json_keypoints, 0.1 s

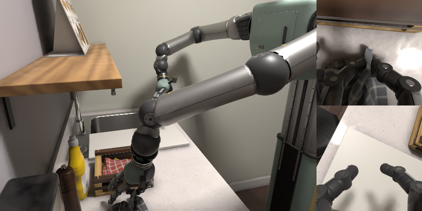R 465 -280 1073, 2 60 -80, 86 40 32, 32, tips 0 -26 145, 23 102 129, 0 24 146, -23 100 132. L 702 148 959, 12 -33 -94, -99 -1 -12, 0, tips 0 10 146, 23 -77 146, 0 -7 148, -23 -77 145. Base. Camera 774 753 1465, -23 -91 -33, -97 25 -1
{"right": {"points": [462.6, -351.3, 1168.8, 442.7, -289.9, 1064.4, 487.5, -269.2, 1081.0], "thumb": [0.0, -25.8, 144.9], "index": [23.0, 102.2, 129.1], "middle": [0.0, 24.0, 146.4], "ring": [-23.0, 100.0, 131.5]}, "left": {"points": [687.6, 188.2, 1070.9, 691.6, 148.0, 957.5, 711.5, 148.2, 959.8], "thumb": [0.0, 10.2, 145.9], "index": [23.0, -77.3, 145.6], "middle": [0.0, -7.3, 148.4], "ring": [-23.0, -77.4, 145.5]}, "base": [0.0, 0.0, 0.000]}

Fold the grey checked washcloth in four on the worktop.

{"right": {"points": [462.2, -350.7, 1169.1, 442.4, -289.3, 1064.7, 487.0, -268.7, 1081.2], "thumb": [0.0, -26.2, 144.9], "index": [23.0, 102.3, 128.8], "middle": [0.0, 24.4, 146.2], "ring": [-23.0, 103.8, 127.7]}, "left": {"points": [682.5, 191.2, 1079.1, 687.9, 149.8, 966.2, 707.7, 150.1, 968.8], "thumb": [0.0, -7.1, 137.8], "index": [23.0, -77.2, 145.6], "middle": [0.0, 18.5, 134.7], "ring": [-23.0, -77.3, 145.5]}}
